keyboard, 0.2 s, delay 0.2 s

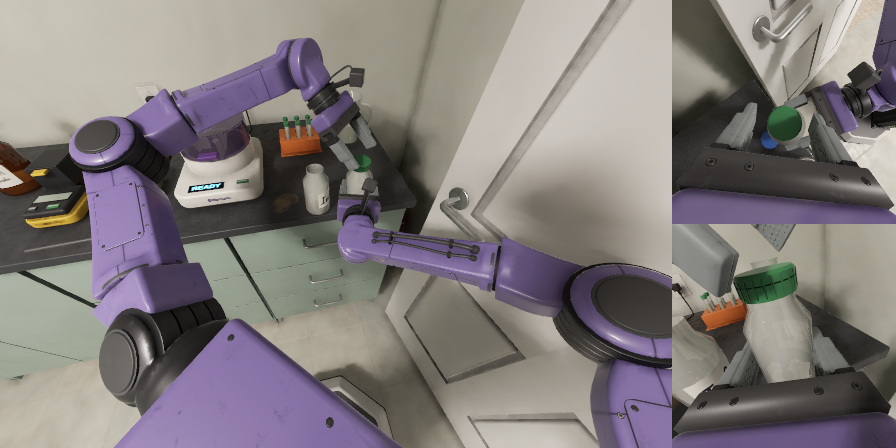R 60 398 473, 8 14 99, 100 0 -8, 66. L 57 295 468, 60 77 -21, -54 20 -82, 70. Camera 1357, 0 76 65, 100 0 0

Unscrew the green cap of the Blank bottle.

R> x10 L> r3 i8 e15 j8
